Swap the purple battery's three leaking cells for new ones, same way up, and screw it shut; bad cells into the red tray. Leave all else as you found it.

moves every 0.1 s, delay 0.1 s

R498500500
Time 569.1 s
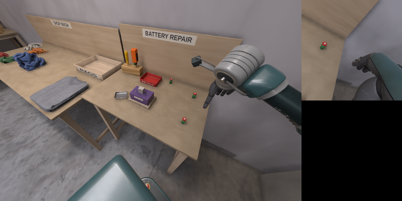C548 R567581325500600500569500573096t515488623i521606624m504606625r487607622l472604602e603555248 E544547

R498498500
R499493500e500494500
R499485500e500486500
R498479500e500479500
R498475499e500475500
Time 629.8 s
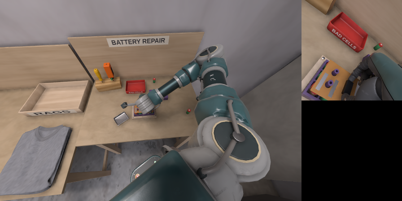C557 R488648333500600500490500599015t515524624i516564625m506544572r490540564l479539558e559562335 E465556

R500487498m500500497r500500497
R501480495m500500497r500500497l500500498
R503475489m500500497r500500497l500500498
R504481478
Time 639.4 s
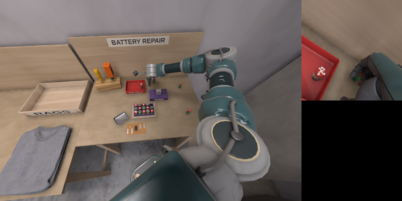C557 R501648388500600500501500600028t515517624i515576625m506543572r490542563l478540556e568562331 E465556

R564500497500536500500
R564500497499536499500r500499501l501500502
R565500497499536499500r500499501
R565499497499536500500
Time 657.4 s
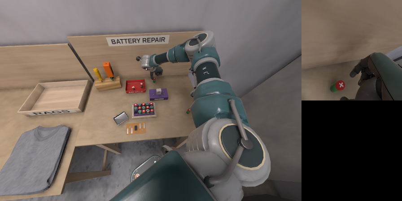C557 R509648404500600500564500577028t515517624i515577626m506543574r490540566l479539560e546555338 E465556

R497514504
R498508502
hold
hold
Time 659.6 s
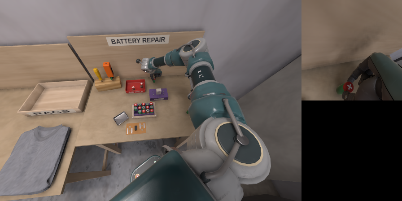C557 R508653405500600500564500577008t515529624i516560625m507544571r490540563l479539557e544558338 E465556

R497481491500504500500m500500497r500500497
R493467480500510500500m500500497r500500497l500500498
R488457467500517500500m500500497r500500497l500500498
R481458452500525500500
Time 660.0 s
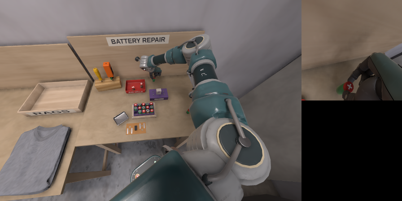C557 R507646402500600500569500572008t515529624i516561626m507544568r490540560l479540555e546554338 E465556

R477468442499531499500m500500497r500501498l500501498
R474483437499534499500
R474494436499535499500m500500497
R474500435499535500500m500501498r499501499l500501499e476505502
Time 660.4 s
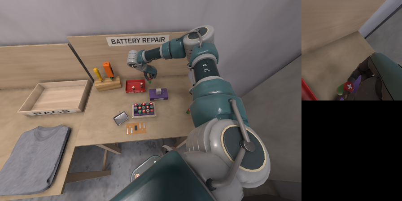C557 R498633381500600501592500539008t515529624i516561626m507544565r490540558l479540552e542549339 E465556

R474500435499536500500
R474499435499536499500
R474500435498535499500r500501499
R475500436499534500500
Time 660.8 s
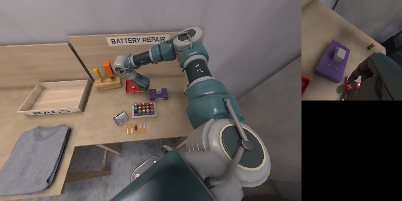C557 R488632355500600501599500490008t515529624i516561626m507545563r490541557l478541551e534551339 E465556

R476500439499533500500e486499500
R480502448499529500500e487496500
R484505460499522500500e491501500
R490514474499514500500
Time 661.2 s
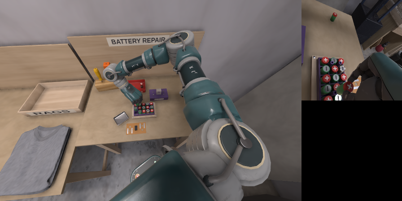C557 R479633332501600501585500447008t515529624i516561626m507545563r490542556l478541551e528553339 E465556

R495521487499507501500
R498521495
R500516498
R500508498
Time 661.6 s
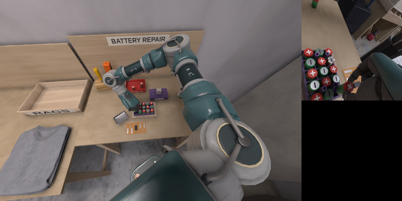C557 R476640325500600500577500437008t515529624i516561626m507545563r490542556l478541551e526557339 E465556

hold
hold
hold
hold
R500501500
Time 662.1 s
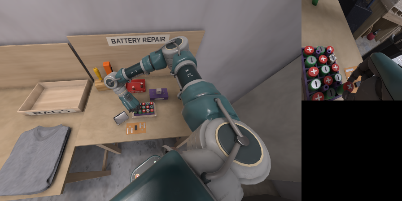C557 R476641325500600500578500437008t515529624i516561626m507545563r490542556l478541551e526557339 E465556

R501502501
R501503500
R500503499
R499504497
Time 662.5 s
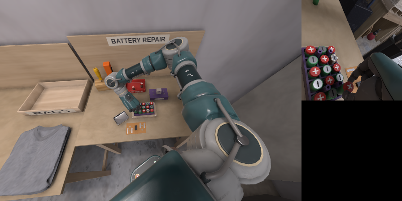C557 R477643325500600500578500437008t515529624i516561626m507545563r490542556l478541551e526558339 E465556

R499504496
R500504497
R500505498
R500506499
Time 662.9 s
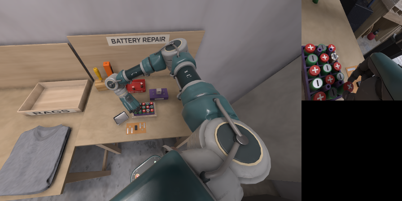C557 R477644325500600500578500437008t515529624i516561626m507545563r490542556l478541551e525559339 E465556

R500506499
R500505499
R500505499
R499505499
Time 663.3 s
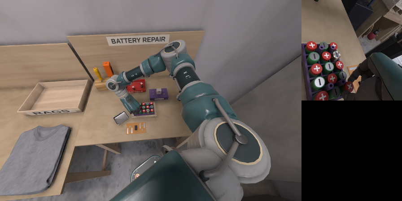C557 R477647325500600500578500437008t515529624i516561626m507545563r490542556l478541551e525561339 E465556

R499505499
R500505498
R500504498
R500502499
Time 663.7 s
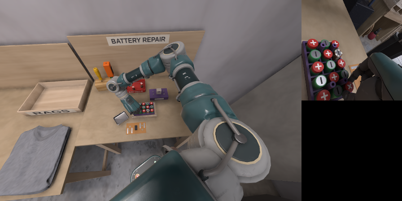C557 R477649325500600500578500437008t515529624i516561626m507545563r490542556l478541551e524562339 E465556

hold
hold
R500500498
hold
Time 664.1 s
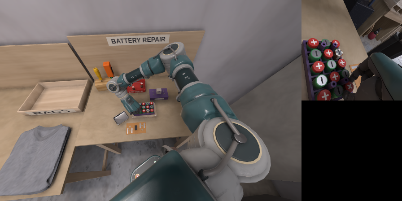C557 R477650325500600500578500437008t515529624i516561626m507545563r490542556l478541551e524562339 E465556

hold
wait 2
Rt501507499i501492498r500501500
Rt500501500i500499500r500500499
R500499499t500499500i500501500r500499500
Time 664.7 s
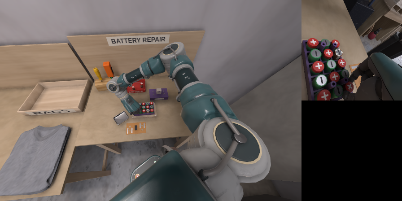C557 R477650325500600500578500437010t515528625i515561626m507545563r490542556l478541551e524562339 E465556

R500498499t500499500i500502500r500499500
R500491499t500498500i500502500
R501484498t500498500i499502500r500501500
R508479499t500497500i499504500m500500501
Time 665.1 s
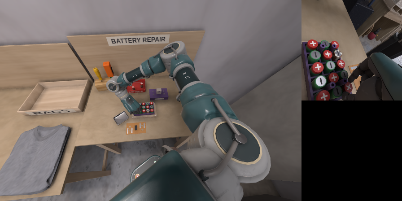C557 R477647325500600500577500437013t515526625i515564626m507545563r490541556l478541551e525560339 E465556

R518478500t500499500i500505500m500501504r500500503l501498503
R532485502m500500505l500498505
R540495503500501499500m500497506r500499507l500498504
R538504503i500500499m499499506
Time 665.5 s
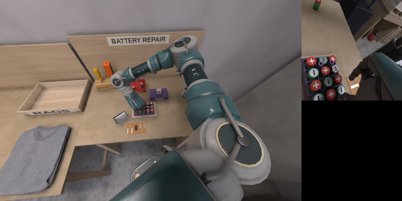C557 R488641326500600500577500437016t515525625i515569626m507544568r490541560l478539555e538556339 E465556

R529508502r500499504l501500502
R516511500m500500502r500500502
R506511499m500500502r500500502
R500507499m500500502l500500502
